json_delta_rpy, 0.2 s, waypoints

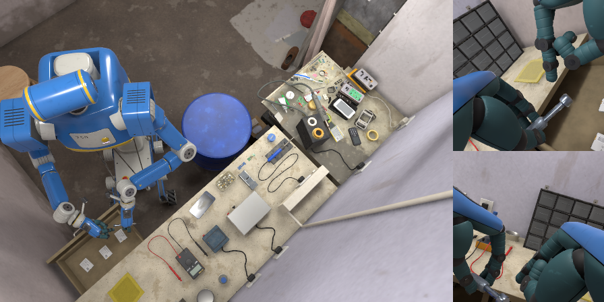R 489 -26 260, 12 61 -78, 82 38 43, 0, tips 21 44 80, 18 47 124, 6 44 75. L 471 37 222, 17 -18 -97, -98 0 -17, 9, tips 15 -35 125, 21 -58 125, 4 -59 125. Base. Camera 649 387 1840, -27 11 -96, 18 98 6

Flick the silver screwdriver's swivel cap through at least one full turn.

{"right": {"position": {"x": 0.1, "y": -0.1, "z": -0.1}, "thumb": {"thumb_x": 0.0, "thumb_y": 0.1, "thumb_z": -0.2}, "index": {"index_x": -0.8, "index_y": 0.9, "index_z": 0.3}, "middle": {"middle_x": 0.0, "middle_y": 0.0, "middle_z": -0.1}}, "left": {"position": {"x": 0.1, "y": 0.1, "z": 0.0}, "grip": 0.00, "thumb": {"thumb_x": 2.1, "thumb_y": -13.2, "thumb_z": -4.1}, "index": {"index_x": -0.7, "index_y": 8.0, "index_z": -2.9}, "middle": {"middle_x": -0.6, "middle_y": 4.2, "middle_z": -1.7}}}
